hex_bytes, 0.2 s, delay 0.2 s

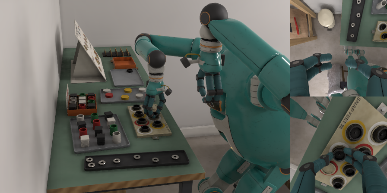R 51 615 1241, 0 100 -1, -68 -1 -73, 24, tips 0 -21 145, 12 20 146, -12 22 146. L 181 384 869, 0 100 0, -19 0 98, 29, tips 0 23 129, 12 -22 131, -12 -22 131. Base. Camera 651, 1 40 92, 100 -2 0

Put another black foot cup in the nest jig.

801801807800800800EC3800800800800800800800800800800800800800800800C66800800800800800800800800800800800800
